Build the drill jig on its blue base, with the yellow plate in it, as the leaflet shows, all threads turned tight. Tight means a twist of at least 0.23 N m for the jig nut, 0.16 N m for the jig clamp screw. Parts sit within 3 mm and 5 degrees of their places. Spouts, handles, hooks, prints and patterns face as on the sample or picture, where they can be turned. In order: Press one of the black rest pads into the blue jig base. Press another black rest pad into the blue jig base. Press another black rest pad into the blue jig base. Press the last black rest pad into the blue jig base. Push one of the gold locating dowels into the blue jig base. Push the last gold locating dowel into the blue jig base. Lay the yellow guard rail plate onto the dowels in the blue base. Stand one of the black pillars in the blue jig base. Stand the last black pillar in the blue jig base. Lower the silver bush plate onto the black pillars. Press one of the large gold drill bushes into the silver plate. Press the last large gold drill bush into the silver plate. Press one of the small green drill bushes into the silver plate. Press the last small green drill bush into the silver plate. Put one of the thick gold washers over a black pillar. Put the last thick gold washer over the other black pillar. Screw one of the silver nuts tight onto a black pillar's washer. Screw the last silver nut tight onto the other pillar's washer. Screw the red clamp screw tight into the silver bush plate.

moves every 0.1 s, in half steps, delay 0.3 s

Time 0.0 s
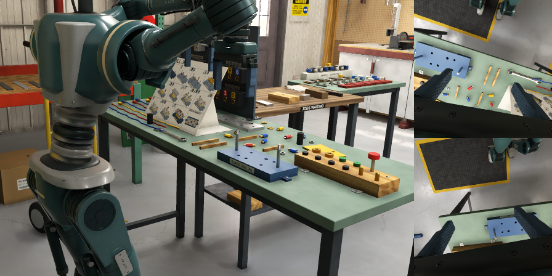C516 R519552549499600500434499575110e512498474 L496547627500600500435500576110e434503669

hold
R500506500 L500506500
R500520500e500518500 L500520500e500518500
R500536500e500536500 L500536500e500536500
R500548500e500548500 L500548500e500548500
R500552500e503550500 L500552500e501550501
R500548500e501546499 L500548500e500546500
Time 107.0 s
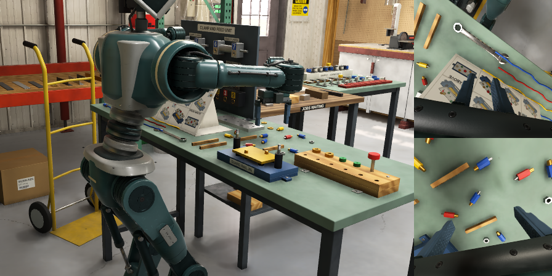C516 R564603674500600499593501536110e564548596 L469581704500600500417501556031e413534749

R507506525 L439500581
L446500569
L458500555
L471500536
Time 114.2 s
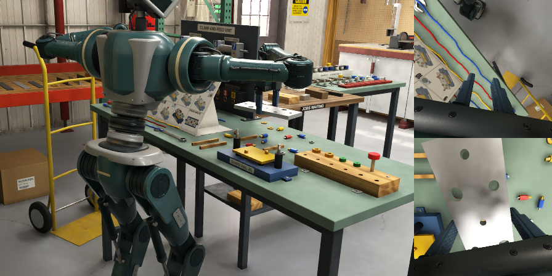C516 R556591671501600500564499576092e570544599 L410581750500600500404500527031e339544730

R487494489
hold
hold
hold
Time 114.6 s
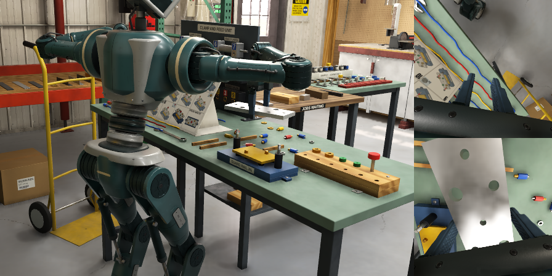C516 R549589663501600500558500582092e568544591 L410581750500600500404500527031e339544730

B498499495
B492496483
B485493465
B478491449
B473489437
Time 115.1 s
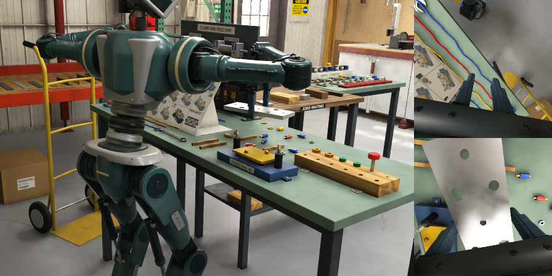C516 R549589661501600499559500581092e568544590 L410581750500600500404500528031e339544730

B470488433
B471488436
B476490445
B482493459
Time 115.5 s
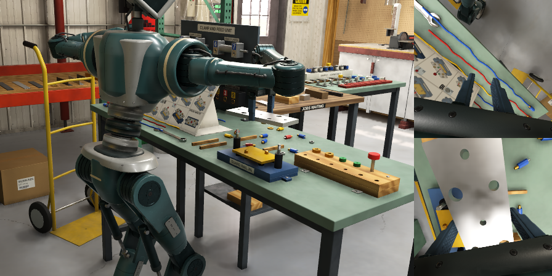C516 R548589635501600499570500571092e558544565 L425581744500600500409500542031e350544734

B490496476
hold
hold
hold
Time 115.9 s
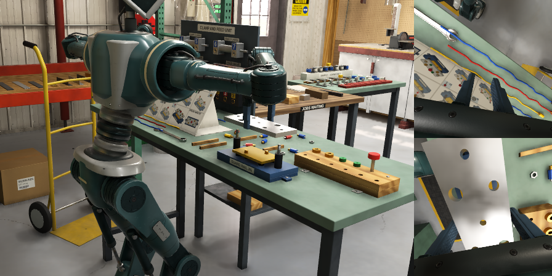C516 R544589609501600500580500560092e541544536 L437581735500600500416500555031e363544737

hold
hold
hold
hold
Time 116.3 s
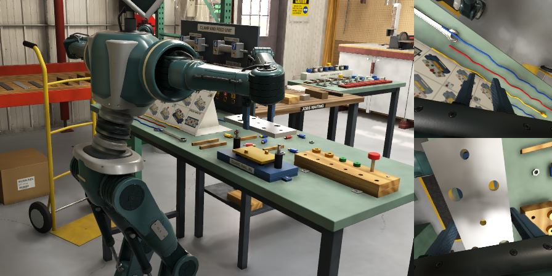C516 R544589609501600499580500560092e539544534 L438581735500600500417500555031e365544737

R501502496
R501508494
R501512494
R500512498
R498508500
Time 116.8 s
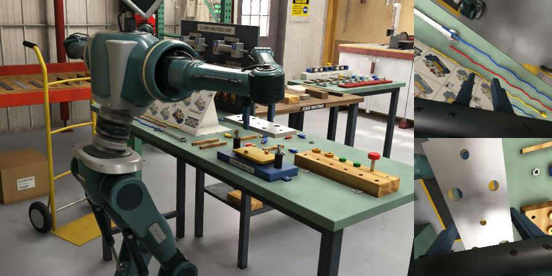C516 R544590608501600499580500560092e539544534 L438581735500600500417500555031e365544737

hold
hold
hold
R498500502
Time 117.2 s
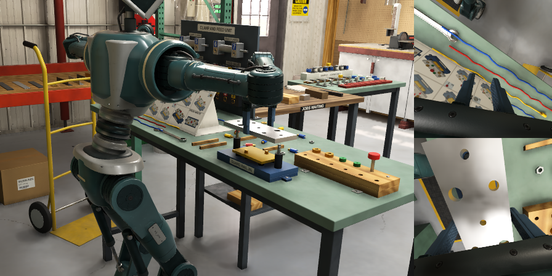C516 R544593608500600499580500560092e538544533 L438581735500600500417500555031e365544737

R498506502
R496510499
R496512499500502498500
R498510500
R498506500
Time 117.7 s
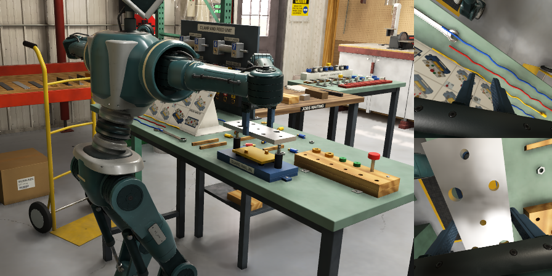C516 R543594608501600499580500560092e538545533 L438581735500600500417500555031e365544737

hold
hold
R500496500
hold
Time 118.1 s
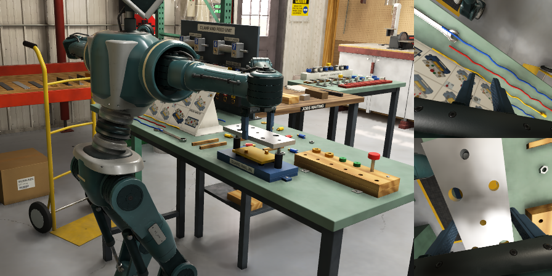C516 R543597608501600499581499559092e538545533 L438581735500600500417500555031e365544737

hold
R500502502
R498512502
R498520500
R498522500
R500520500
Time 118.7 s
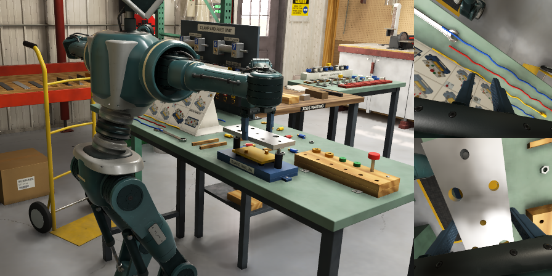C516 R543598608501600500581499559092e538546533 L438581735500600500417500555031e365544737

R500526500
hold
R500528500
hold
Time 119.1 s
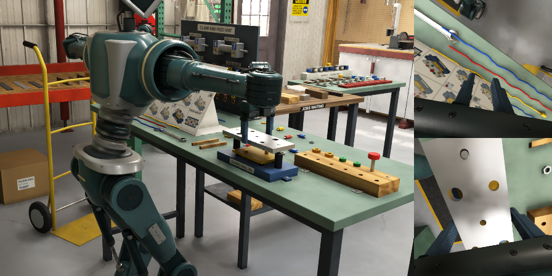C516 R543600608502600500581498559092e538546533 L437581735500600500417500555031e364544737

hold
R500518500
R500510500
R500500500
R500492500
R500494500
R500498498
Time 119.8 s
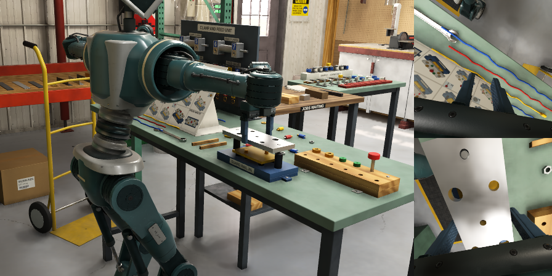C516 R543600608502600500581499559092e538546533 L437581735500600500417500555031e364544737

R498504498
R500504500
R498502502
hold
